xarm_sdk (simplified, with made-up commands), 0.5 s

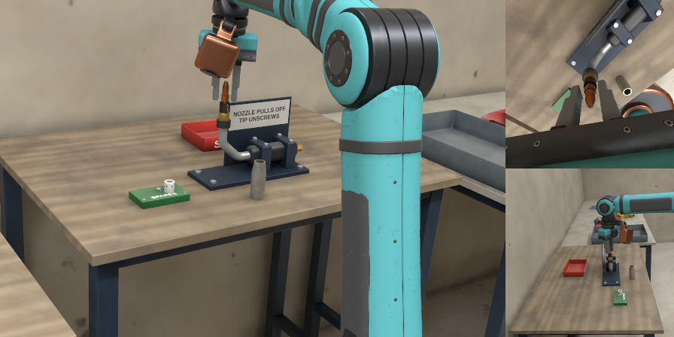R 724 -187 1023, 0 0 -100, -61 -80 0, 25. Camera -413 630 1392, 73 -58 -35, -60 -80 7
arm.set_servo_cartesian([724.0, -186.8, 1023.1, -179.9, -0.1, -37.3])
arm.set_gripper_position(193)

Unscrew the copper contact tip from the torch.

arm.set_servo_cartesian([723.9, -186.9, 1023.1, -180.0, 0.1, -102.5])
